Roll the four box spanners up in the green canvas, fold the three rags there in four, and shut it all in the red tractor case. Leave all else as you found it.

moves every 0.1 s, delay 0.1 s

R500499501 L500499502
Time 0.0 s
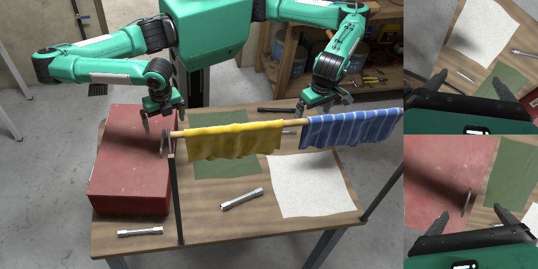C550 R471720440500600501589499545110e384679468 L593720450499600500411500455110e637677531

B501500495
B503500482
B506499464
B508498449
B510498439
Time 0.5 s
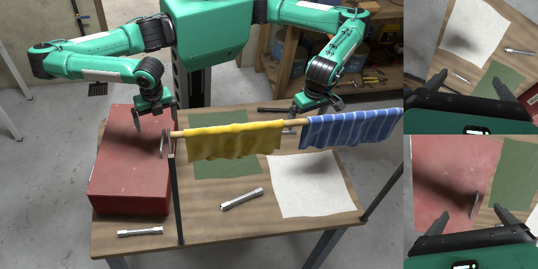C550 R462720441500600501592499539110e378679473 L584720442499600500408499461110e634677523

B511498434
B510498436
B509498443
R502498503 B507499456
R502498502 L502499501 B504499472
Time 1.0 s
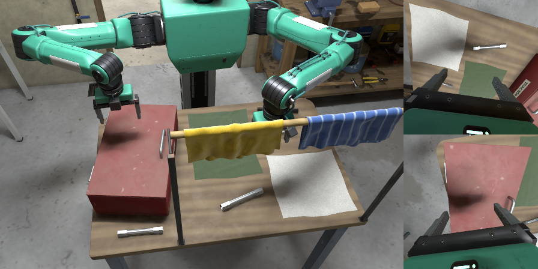C550 R432720448501600501599499517110e358679498 L551720421500600501402500483110e618677489

hold
hold
hold
hold
hold
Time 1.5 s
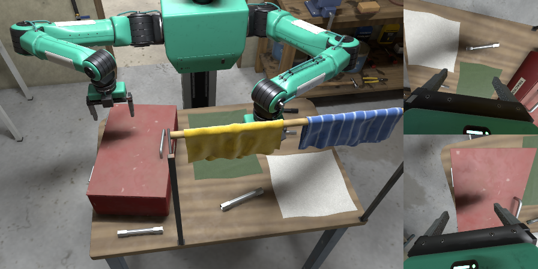C550 R428720450501600501599499514110e354679504 L546720419500600501401500486110e614677482

R501500498500502500500 L500501501500502500500
R503500494500504500493 L500504501499504500492
R506500487500508500500 L498508500499508500500
R508501481500512500490 L497512500499512500491
R509503476500516500500 L495515500498515500500
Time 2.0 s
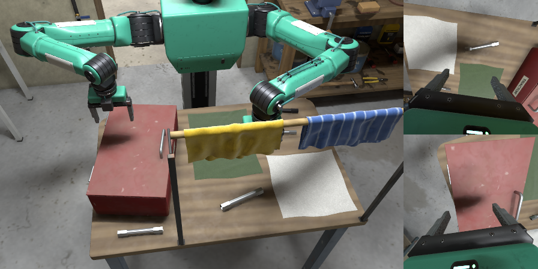C550 R430721445501600501600499505096e356678502 L546723419500600500400500494093e614678482

R509504473499518500493 L494518500498517499492
R509503471499518500500e516490480 L494518499498518499500
R509502471500518500493 L494518499498519499491
R510503471500518501500 L495518500498518499500
R511504471499518501493 L494518500498518499492
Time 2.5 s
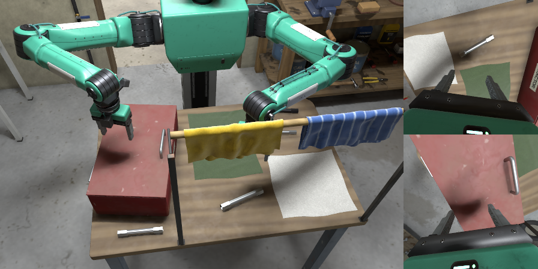C550 R434723430501600501596500473082e363674492 L542733418501600496404502527076e613684480

R510503471499518500500 L494518499498518499500e495508496
R509503471499518500493 L494518499498518499491e496507497
R509503472499518500500 L494517499497518499500
R510502472499518500494e522494480 L495518500498518498494
R511503471499518500500e523495480 L496519498498518498500
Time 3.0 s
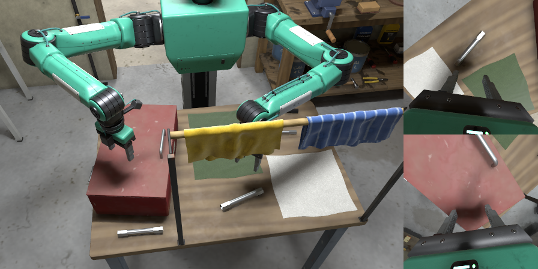C550 R439726414500600501582500442062e373671482 L538743417501600492418505557053e612688479

R510503471499518500493e524497480 L495518496498517498497
R510503471499518500500e524500480 L496519492499517498500
R510503471499519500493e526499480 L498519489500517498500
R510504471499518500500 L500519486500516499500
R510504471499518500496 L501518485500515499500
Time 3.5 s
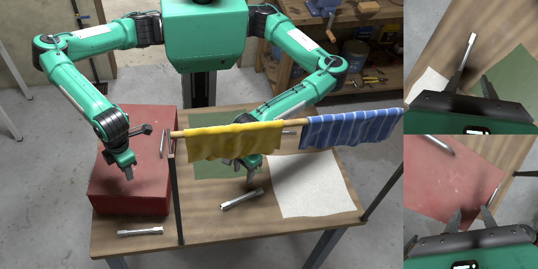C550 R444728397500600501557500418048e385669472 L536754413502600490441509580050e609693476

R509506472500518500500 L500515487500513499500
R509509472500517500500 L500511490499510499500
R509513473499517500500 L501506494499506499500
R509515474499516500500 L501503498
R508515476499515500500 L500500500500501500500
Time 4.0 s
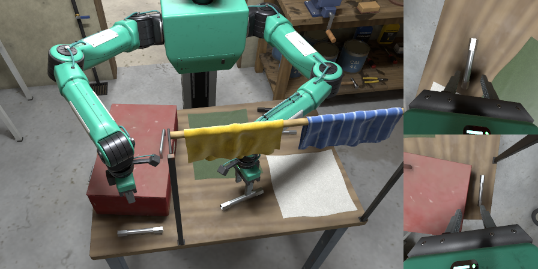C550 R448734382500600501528501404044e399672463 L537760407502599490456510589050e605698475

R506513480499513500500
R504509486499509501500 L500499501
R503505492499505501500
R502501497499502500500
hold
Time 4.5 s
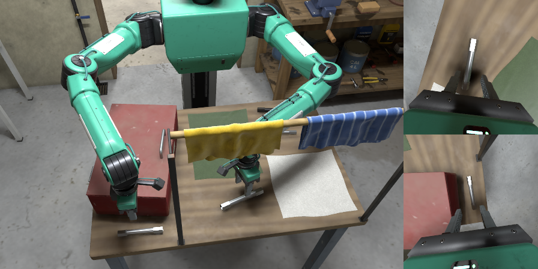C550 R451739373500600500511500401044e409677457 L536761406501599490457510590050e604698474

R500499501500500500500
hold
hold
hold
hold
R500498503
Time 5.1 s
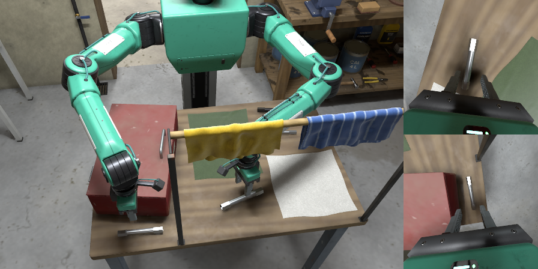C550 R451739373500600500511500401044e410677457 L536761406501599490457510590050e605698474

R500497504 L500498502
hold
L501498502
hold
hold
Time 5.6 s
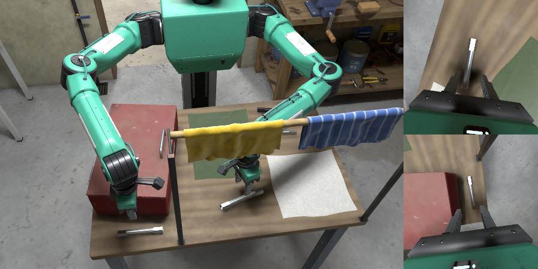C550 R451739374500600500511500401044e409677457 L536760407501599490457510590050e605698474

R501502500 L500502500
R501506499501501500500 L500504499501500500500
R501512499502501500500 L500509497503499501500
R502517498502501500500 L500512495504499501500
R502522498 L500515495504499501500
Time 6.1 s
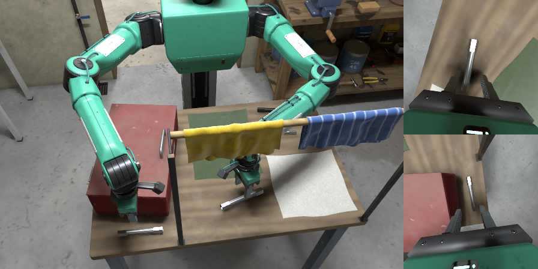C550 R451743373500600502510502401044e410679456 L536763405501600493456507590050e603699474

R501526499501501501500 L500515496504499500500
R500528501e508515495 L500515498503500500500
R500529502500500500500e506515495 L500513500502500501500
R501528502e505515496 L501510501502500501500
R501528502 L501506501
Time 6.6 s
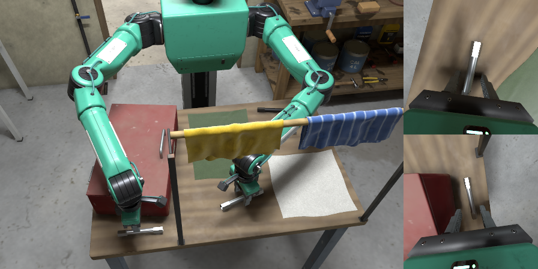C550 R451758372499600504509504400044e413685454 L536771404500600499455501589050e599704472

R501525502 L500503501
R500522502 L500501501
R500517501
R501513501
R501509501
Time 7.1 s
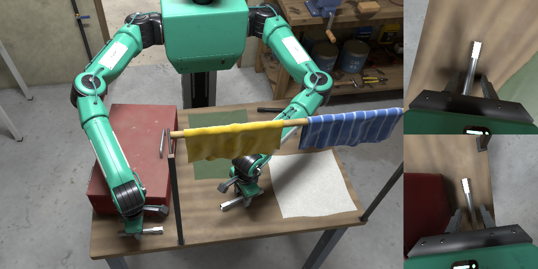C550 R451770372499600504509504400044e413692453 L536773403500600500455500590050e599706472

R501505502
R500502502
hold
hold
hold
R501499501500500500494 L501499501500500500494
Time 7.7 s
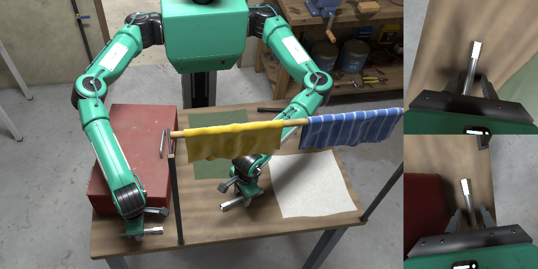C550 R451773372499600503509503400044e413694453 L536773403500600500455500590050e599706472

hold
R501499502500500500494 L500499501500500500494
hold
R500498501500500500494 L500499501500500500494
hold
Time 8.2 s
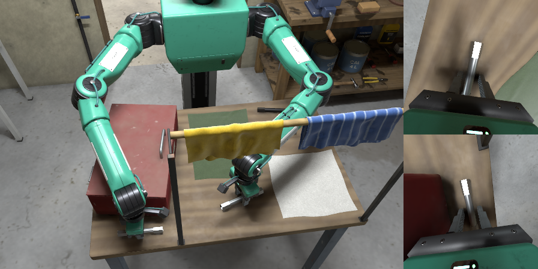C550 R451773372500600504509504400032e413694453 L536773403500600500455500590038e598706472

R501499502500500500494 L501499502500500500494
R501499502
R500498501500500500494 L501499501500500500494
hold
R500500502500500500494
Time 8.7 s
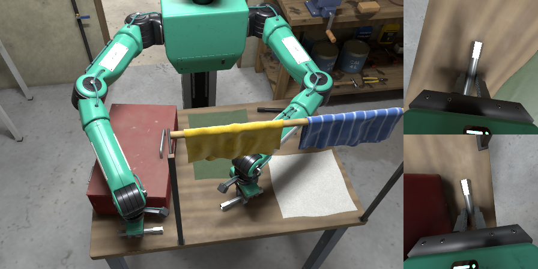C550 R451773372500600504509504401017e414694453 L536773404500600500456500590025e598706472

hold
R500502502500500500495 L500499501500500500494
hold
R500502501500500501495
hold
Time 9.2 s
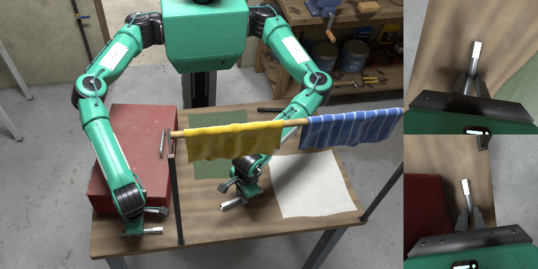C550 R451772372500600504509504400014e413693453 L536773403500600500456500590024e598706472

R500502502500500500504
hold
hold
R500498502 L501497501
R500492501 L501495501
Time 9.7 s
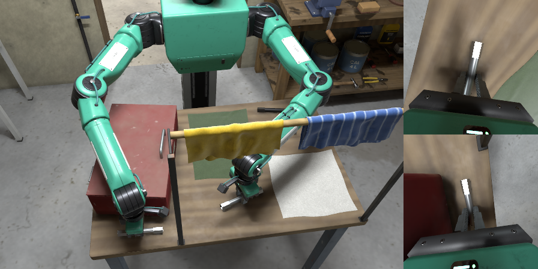C550 R451772372500600503509503400014e413693453 L536773404500600500456500590024e598706472

R500483501500500500504 L499491504500501500500e498493499
R500473501500500500504 L498487508500502500500
R501472502500500500504 L498487510499503500500
R501486503500500500504 L499493507
R501496501500500500504
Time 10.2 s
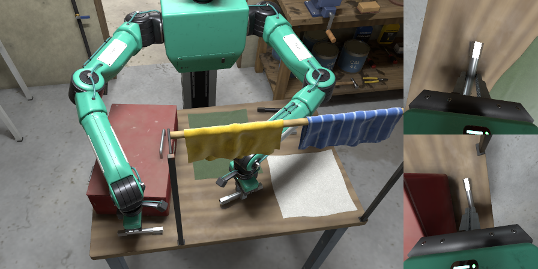C550 R451762372500600504509504401000e413688454 L535769406500600500458500591024e600703473

R500499500500500500490
R500499501
hold
R501498502500500500510
R501499501500500500507
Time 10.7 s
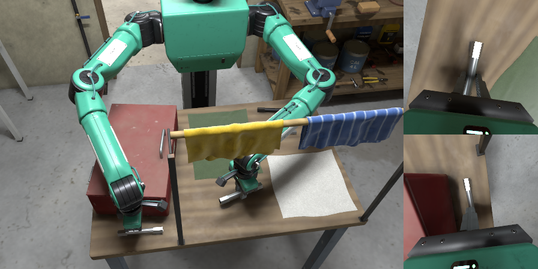C550 R451762372500600504509504401000e413688454 L535768406500600500458500591024e600702473

R501501501500500500514
R500502502
R500503502499500500526
R500504501
R500506501500500501509
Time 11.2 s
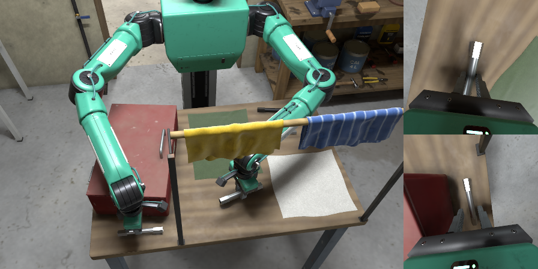C550 R451764372500600503509503400034e413689454 L535768406500600500458500591024e600702473

R500508502500500501500
R500510502
R500513502
R501513501
R501512501
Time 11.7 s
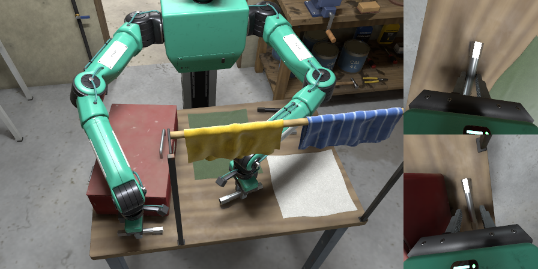C550 R451770372499600504509504400043e413691453 L535768406500600500458500591024e600702473

R501510501
R500508502
R500505502
R500503501
hold
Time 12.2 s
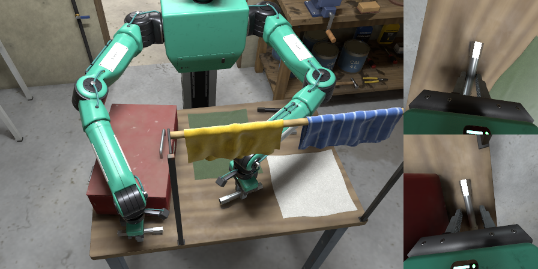C550 R451775372499600504509504401043e414694453 L535768406500600500458500591024e600702473

hold
R500499502
hold
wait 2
R501499501500500500494
hold
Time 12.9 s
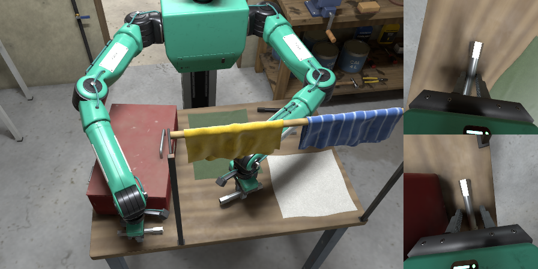C550 R451775372499600503509504400043e414695453 L535768406500600500458500591024e600702473

R501499502500500500494
R500498502
R500498501499500500494
hold
R500499502500500500494
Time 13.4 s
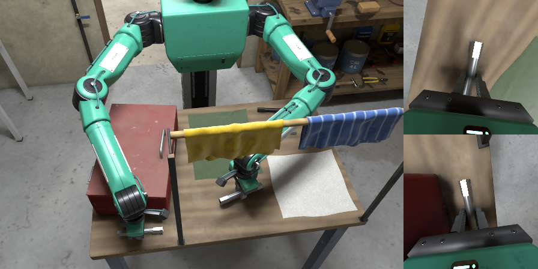C550 R451775372499600503509503400025e414695453 L535768406500600500458500591024e600702473

hold
R501499502500500500494
hold
R501499501500500500494
hold
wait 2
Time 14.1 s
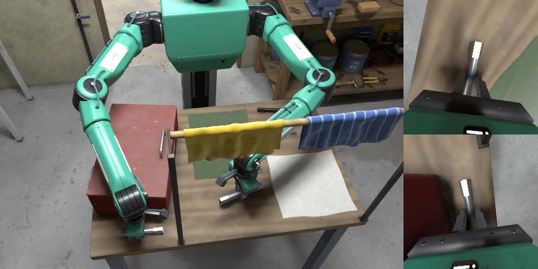C550 R451775372499600503509503400020e414695453 L535768406500600500458500591024e600702473

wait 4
R501495501 L500497503500501500500
R501489501 L499496506500502500500
R501479501 L498494511500504500500
R500471502 L497492515500505500500
R500463502 L496490519500506500500
R500460501 L494489521500507500500
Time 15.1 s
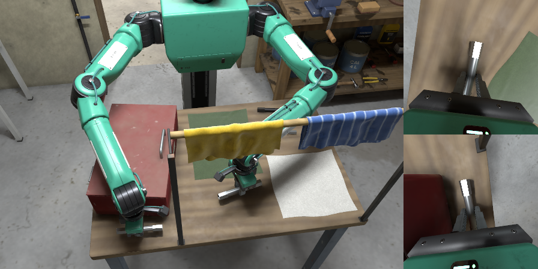C550 R451768372499600503509503400020e413691453 L534767410500600500463500593024e602702473

R501458501 L495490520500508500500
R501459502 L496491518500507500500
R501460505e503481503 L497492515500505500500
R501461509499499500500 L497494511500504500500
R502463518498498500500 L498496507
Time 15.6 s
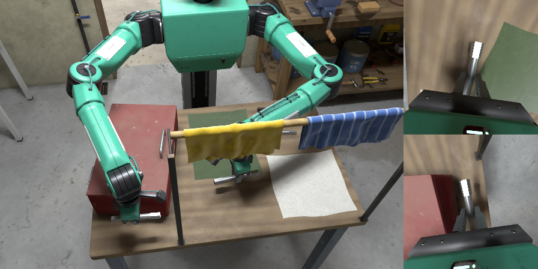C550 R451748372500600503509503400020e412681455 L531762419500600499475501597024e606700475

R503467527498497500500 L499498503501501500500
R506474537499497500500 L500498502
R509480543499498500500 L501499501500500500500
R511485545 L501499501
R511489543500499500500e483489513
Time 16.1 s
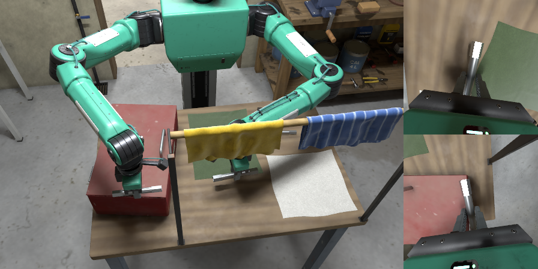C550 R454732387500600500514500401020e399670463 L531762420500600500477500597024e606699475

R509493534e490491509
R507496524
R505498513
hold
R501498502
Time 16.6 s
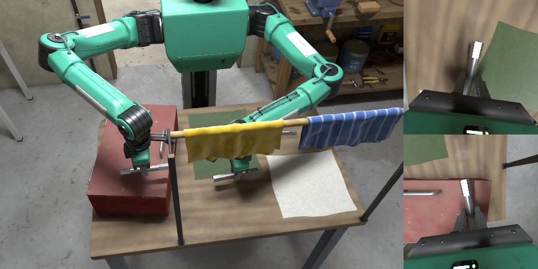C550 R458729402500600499515499401020e392666468 L531762420500600500477500597024e606700475

hold
hold
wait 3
L502498501
hold
hold
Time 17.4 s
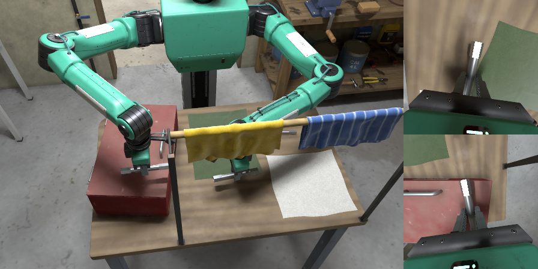C550 R458729402500600500514500401020e392666468 L531762420500600500477500597024e606699475

hold
B496501500
B484504500
B468507500
B457509501
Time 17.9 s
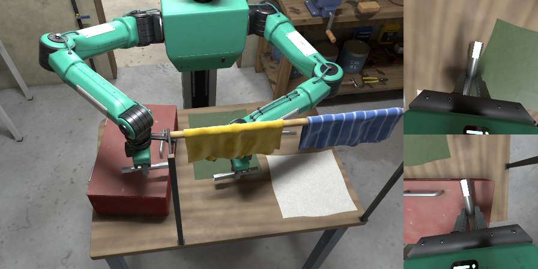C550 R458730405500600501514501401020e393666471 L531762424500600501477499597024e606699478

B455509501
B462508501
B476505500
hold
hold
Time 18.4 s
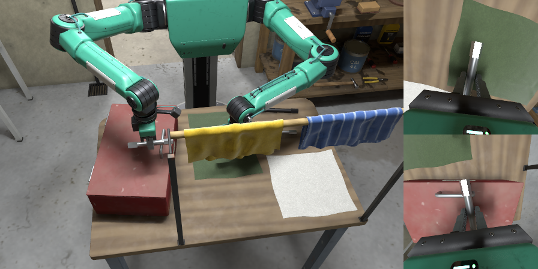C550 R460728426500600499515499401020e394666491 L533761444500600500477500597024e608700498

hold
hold
hold
hold
hold
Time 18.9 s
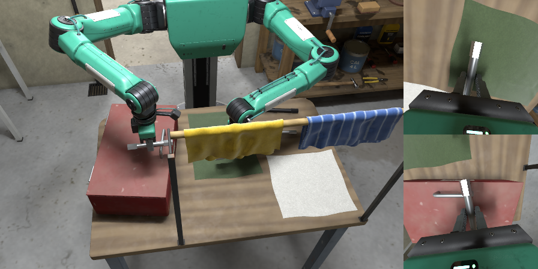C550 R460729425500600499515500401020e394666491 L533761444500600500477500597024e608699498

hold
hold
hold
L498499507501501500500
L494501513503502501500
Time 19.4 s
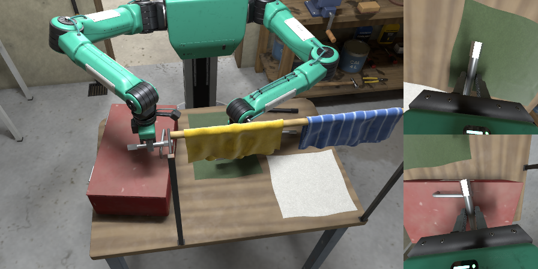C550 R460729425500600500515500401020e394666491 L533762443500600500477500597024e608699498

L488504522506503501500
L484506530508504501500
L482508534509504502500
L483509534508504502500e496510499
L488510527506503501500e496509499
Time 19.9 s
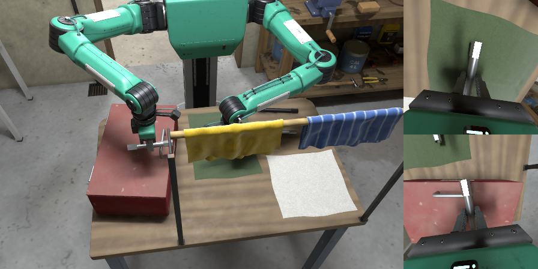C550 R460729425500600500515500401020e394666491 L525765457498599513483487598024e606703497

L493509519503502501500e497507499
L498508511
L500504506
hold
hold
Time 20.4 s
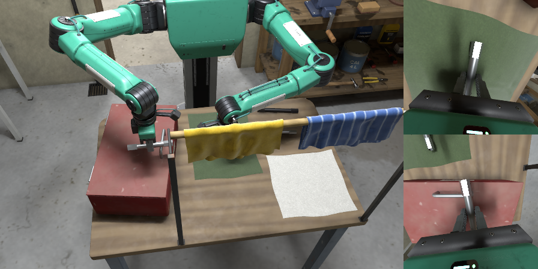C550 R460729425500600500515500401020e394666491 L522769464497599517486483598024e606706497

L500499501
hold
L501499501
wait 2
L500500501
L500501500
L501503499
L501504499
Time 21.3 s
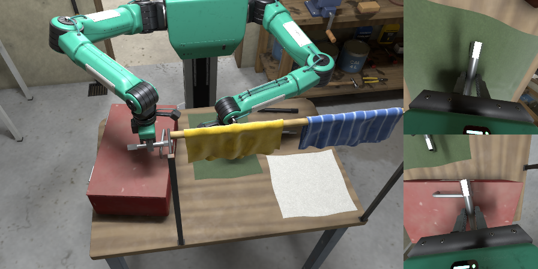C550 R460729425500600500515500401020e394666491 L522770464497599517486483598024e606707497

L501504499
L500503499
hold
L501500501
hold
hold
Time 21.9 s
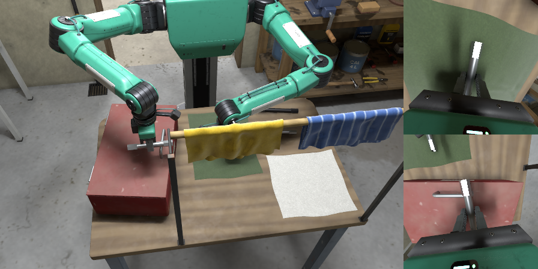C550 R460729425500600500515500401020e394666491 L522772463497599517486483598024e605708497

hold
L501501501500500500511
hold
hold
hold
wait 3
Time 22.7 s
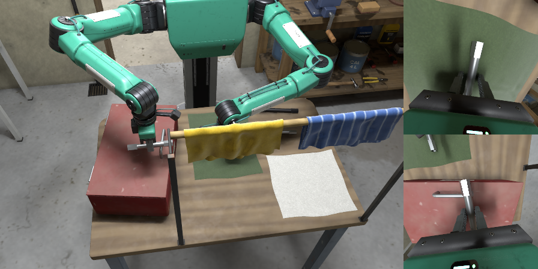C550 R460729425500600500515500401020e394666491 L522773463497599517486483598035e605708497

hold
L500496501
L501492501
L503487502
L507483504500501500503
L515481509499501500500
L524481515498502500504
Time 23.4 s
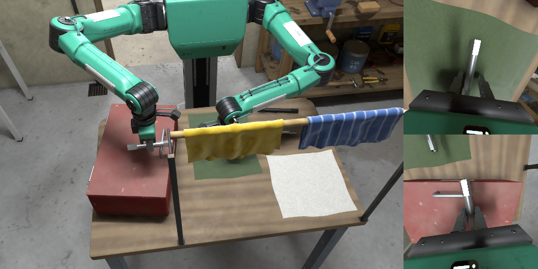C550 R460729425500600500515500401020e394666491 L524768463497599517486483598038e607706498

L533484522497502500500e534488517
L539486526497503500503
L542487528497503500500
L541488529497503500503
L541489530497503500500
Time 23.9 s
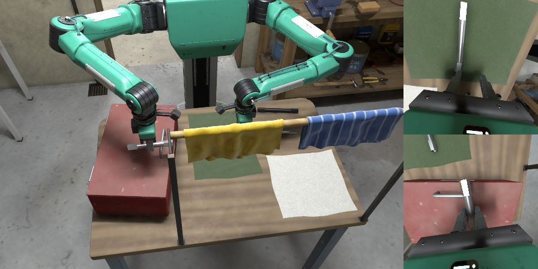C550 R460729425500600500515500401020e394666491 L541760474498599511490488599045e625700508

L541491530497503499500
L540495532497503499500e536494537
L539500533497504500500
L538504535497504500500
L536506535498504499500
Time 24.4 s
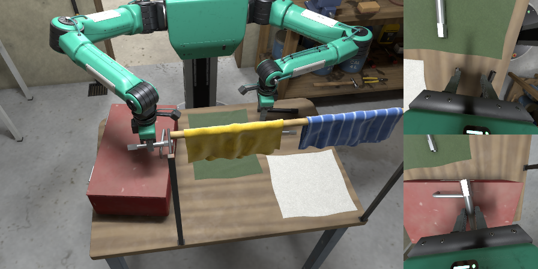C550 R460729425500600500515500401020e394666491 L562757491499600505496495600048e646698528

R500499501 L533506533498504499500
L530506529498503499500
L522504522498502500500
L515503516
L507501508500501499500
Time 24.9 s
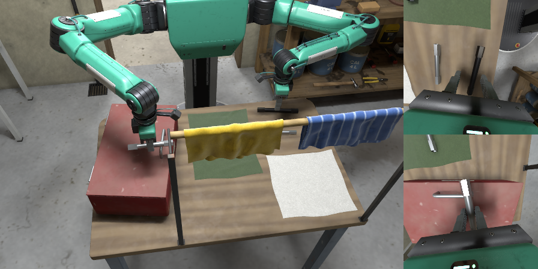C550 R460729425500600500515500401020e394666491 L578760506499600500502500600048e659700551

L502500503
hold
hold
hold
hold
hold
